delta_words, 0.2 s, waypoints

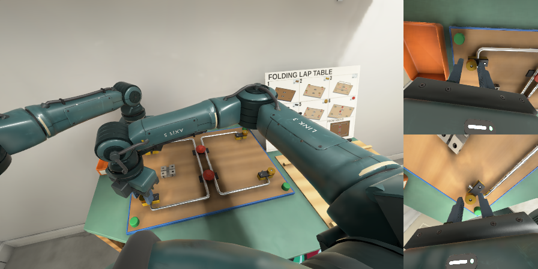R -164 413 211, 1 100 -1, 92 -1 -39, 34. L -211 413 407, 1 100 0, 100 -1 3, 34. Base. Head -19 41. Camera 466, 0 66 75, 100 0 0

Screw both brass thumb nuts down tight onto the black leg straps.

R right 0 ccw 26 L right 1 ccw 25 open 5
